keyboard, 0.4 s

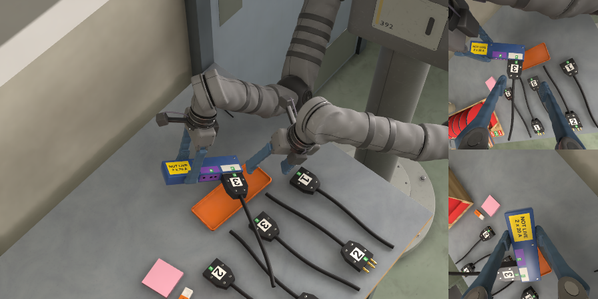R -134 1572 901, -26 93 -27, -34 18 92, 55. L 63 1506 866, -40 91 9, 91 38 18, 78. Camera 1747, -2 85 52, 100 3 0

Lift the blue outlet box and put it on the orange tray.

R> d37 f35 s13 i8 q12 l5 x9 L> d26 s5
